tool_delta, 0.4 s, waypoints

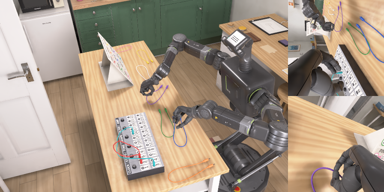R -55 1165 1432, -2 100 -7, -97 0 25, 0, tips 17 40 107, 19 52 108, 7 45 63, -10 43 56, -22 41 51. L 104 1023 1019, -63 77 -14, 21 0 -98, 24, tips 15 -27 124, 24 -66 125, 6 -66 125, -10 -40 66, -22 -39 60. Base. Camera 1213, -4 63 78, 100 6 0

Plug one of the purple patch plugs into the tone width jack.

R511500354490496499501t503522484i505481485m500500501r500500500l500500500 L500499500500500500499t500500500i500499500m500500500r500500500l500500500 B500500500
